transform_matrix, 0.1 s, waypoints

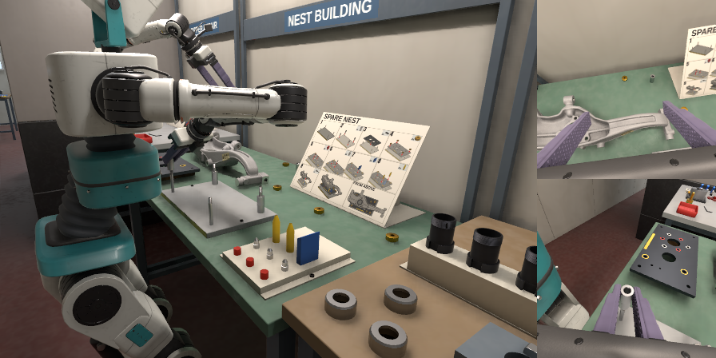R 234 150 116, -27 75 -60, 94 34 0, 21. L 489 250 329, 62 0 -79, -1 -100 0, 128. Base. Camera -98 -931 384, 53 79 -30, 83 -55 0
right matrix: -0.210 0.939 -0.273 0.234 0.566 0.344 0.749 0.150 0.797 0.003 -0.603 0.116; gripper: 0.021
left matrix: 0.785 -0.009 0.619 0.489 -0.009 -1.000 -0.003 0.250 0.619 -0.003 -0.785 0.329; gripper: 0.128
base: 0.000 0.000 0.000

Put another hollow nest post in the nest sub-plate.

right matrix: -0.206 0.942 -0.266 0.235 0.566 0.337 0.753 0.149 0.799 0.004 -0.602 0.110; gripper: 0.000
left matrix: 0.788 -0.014 0.616 0.489 -0.007 -1.000 -0.013 0.249 0.616 0.006 -0.788 0.329
